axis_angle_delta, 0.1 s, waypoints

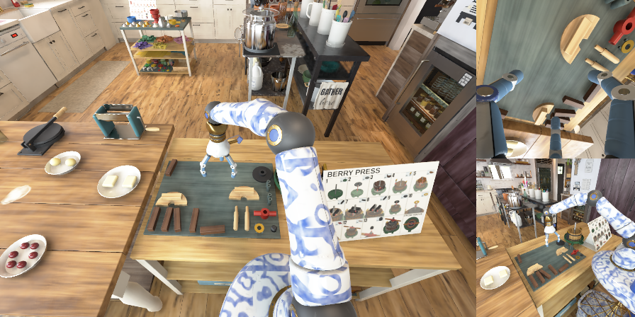R 545 238 159, -13 0 -99, -99 3 13, 113, tips 0 -65 147, 56 32 147, -56 32 147. Base. Camera 19 153 795, 68 1 -74, 2 -100 0

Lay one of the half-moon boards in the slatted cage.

position: -0.1 0.4 -5.2; rotation: 0.65 -0.76 0.06 0.6; gripper: 11.2; thumb: 0.0 0.0 0.0; index: 0.0 0.0 0.0; middle: 0.0 0.0 0.0
base: 0.0 0.0 0.1
